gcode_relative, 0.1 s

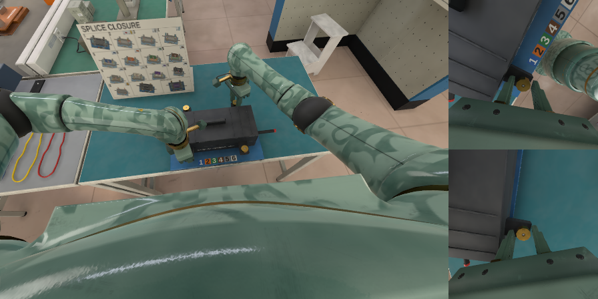R 560 -104 87, 1 1 -100, 90 43 1, 35. L 327 109 87, 0 -1 -100, -96 -29 0, 35. Base. Camera 105 -7 614, 40 -4 -92, -10 -99 0

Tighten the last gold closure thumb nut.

T1 G91 G1 X-0.1 Y0.1 Z-0.4 A-0.3 B-0.1 C12.6 S34.9
T2 G91 G1 X0.0 Y0.0 Z0.0 A0.0 B0.0 C12.7 S35.1
